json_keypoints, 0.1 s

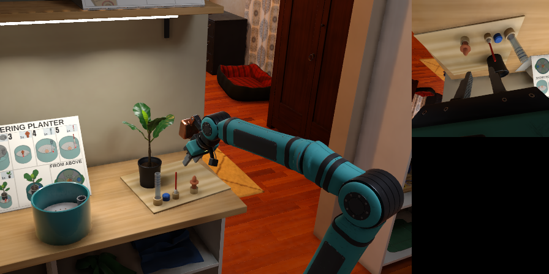R 563 -88 1016, 57 -10 -82, 19 98 1, 37. Camera -365 990 1779, 57 -71 -42, -77 -64 4
{"arm": {"points": [495.0, -76.3, 1113.6, 557.8, -116.0, 1015.2, 568.4, -60.3, 1015.9]}}

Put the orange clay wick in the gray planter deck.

{"arm": {"points": [505.8, -106.8, 1085.3, 549.5, -146.3, 977.1, 562.8, -91.3, 977.1]}}
